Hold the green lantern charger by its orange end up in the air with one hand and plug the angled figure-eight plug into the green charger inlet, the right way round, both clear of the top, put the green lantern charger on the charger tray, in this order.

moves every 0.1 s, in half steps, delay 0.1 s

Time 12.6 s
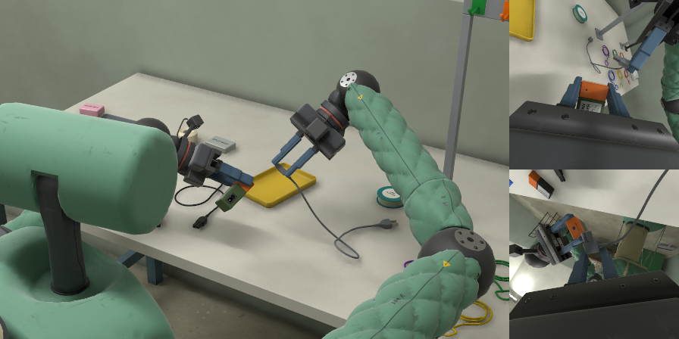C529 R518700613427559465568555451024e582685509 L502712620589545503534437431045e355753580

R491474488477524518500 L521490505479486474500
R489476489480524519500 L519490505479486474500
R492478490480524519500 L519492505479486474500
R490478491478524520500 L520490507479484474500
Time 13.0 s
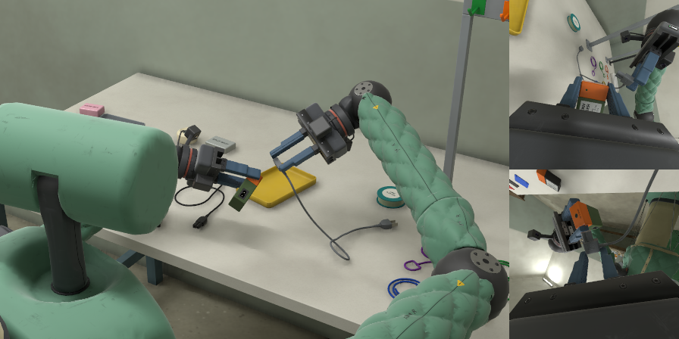C529 R516695611414543472549553431024e587691505 L507711621596529506527420446045e361765573

R490478491478524520500 L518490508479484474500
R490480491477526518500 L518490508479484474500e556558452
R490480491477526518500 L520490507477486475500
R493480492478524520500 L517490506479486474500
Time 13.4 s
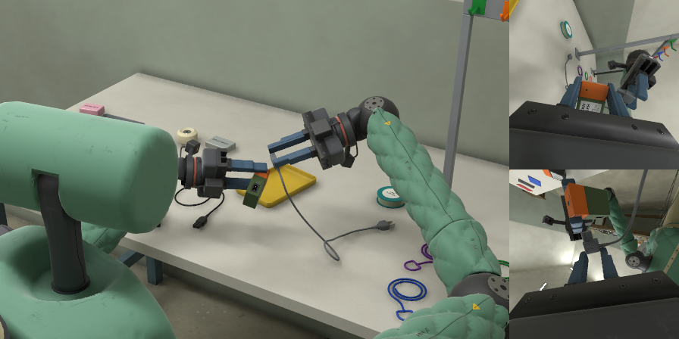C529 R513690610404524485525543413024e594700497 L512709624598510515514407465045e374780561

R493482492478524520500 L516492507480486476500
R491482493478524520500 L516492507480486478500
R491482493480524519500 L512492504486490482500
R493486494479524517500 L507494502491494488500
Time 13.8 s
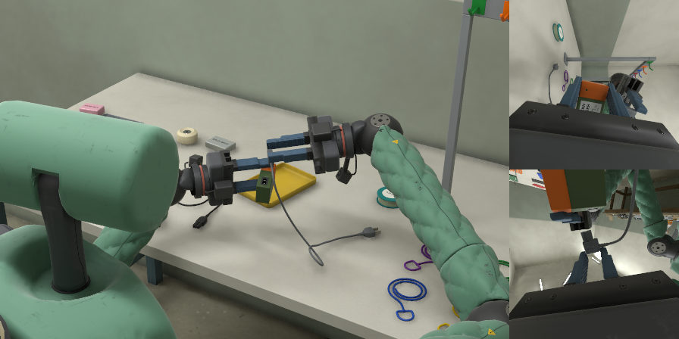C529 R512688609401511497506532405024e597706491 L515709626597497523502402479045e383788554

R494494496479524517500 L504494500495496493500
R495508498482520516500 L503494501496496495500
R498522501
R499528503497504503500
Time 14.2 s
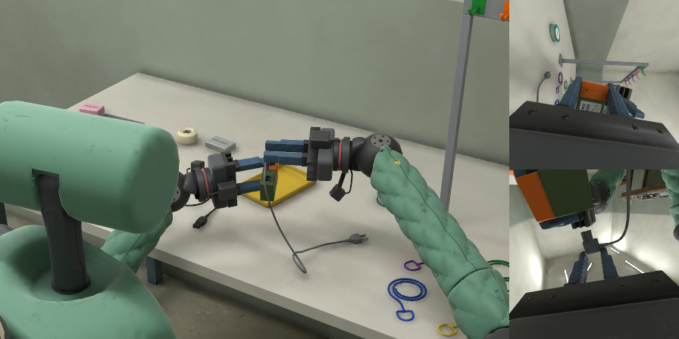C529 R511688609401500512488518402024e601713484 L516708626596493526498402483045e388791550

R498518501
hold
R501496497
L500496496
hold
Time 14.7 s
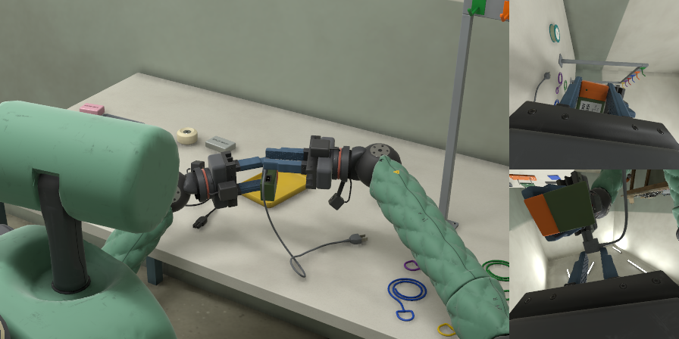C529 R511692610401499513487517402024e601716483 L516708626596493526498402483045e389792549

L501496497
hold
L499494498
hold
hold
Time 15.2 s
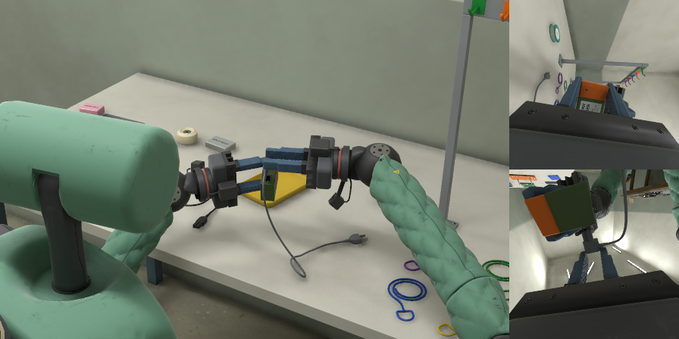C529 R511692610401499513487517402024e600716484 L516708626596494526498402483045e389792550

hold
R500498496500500496500
R500498496499500492500
R499498498497502488500
R499498498496504484500
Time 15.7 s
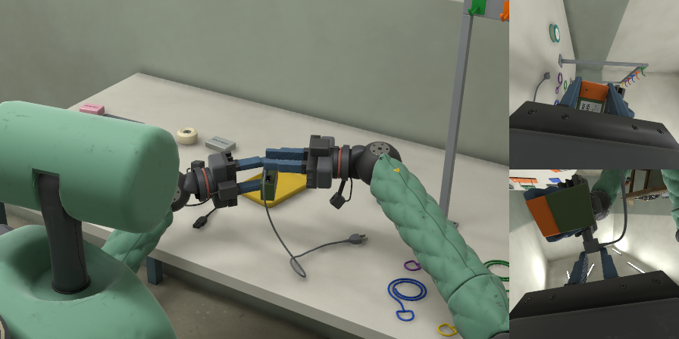C529 R511692610401502513487517402024e601714483 L516708626596494526498402483045e389791550

R501500497497504482500
R501500497497504482500
R501504497497502488500
R502502499
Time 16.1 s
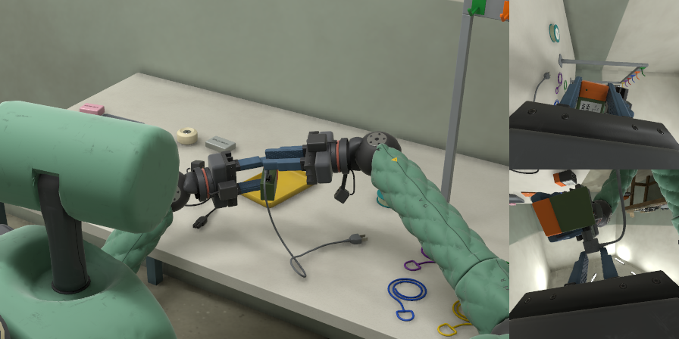C529 R511693610402515516487516402024e604705483 L516708626596493526498402483045e389791550

hold
R499498498 L499496498
hold
hold
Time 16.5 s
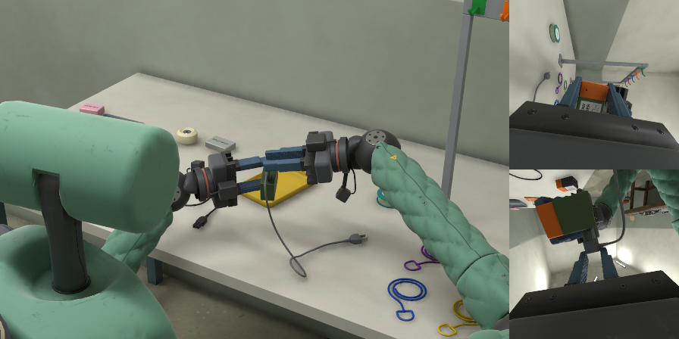C529 R511694610403517516487516402024e605704483 L515708626596494526498402483045e388791550

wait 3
R499500498
hold
R499500498
R501500497
